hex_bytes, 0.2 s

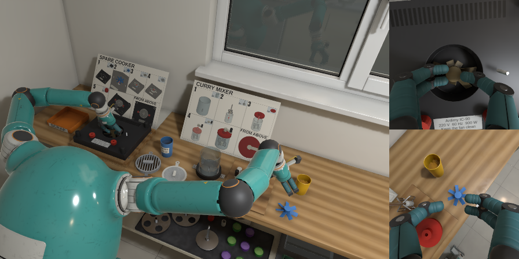R 398 894 803, 49 86 15, 28 0 -96, 35, tips 0 -26 129, 12 26 131, -12 26 131. L -335 1001 1192, 15 96 25, 86 0 -52, 19, tips 0 19 129, 12 -17 131, -12 -18 131. Base. Camera 1043, 4 63 78, 100 -6 0

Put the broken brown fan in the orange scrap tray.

800800800800800800B928008008008008008008008008008267FF782800800800F73800800800800800800800800800800800800
